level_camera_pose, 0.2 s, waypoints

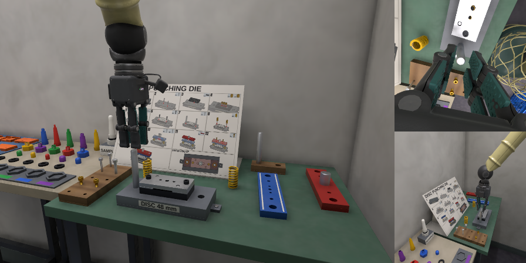R -152 159 564, 0 100 0, -29 0 -96, 23. Base. Camera 1114, 0 24 97, 100 0 0
R462540391500600500471500404023 B500500500

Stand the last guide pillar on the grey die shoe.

R466536393500600500473500404034
